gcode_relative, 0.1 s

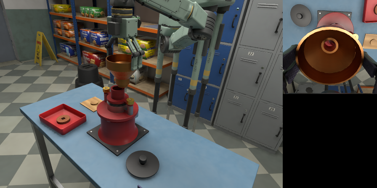R 754 118 313, 0 0 -100, 2 -100 0, 111. Camera 1177 531 512, -70 -54 -47, -63 78 5

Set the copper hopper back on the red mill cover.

G91 G1 X1.2 Y-5.2 Z-1.3 A0.0 B0.0 C-0.3 S101.3
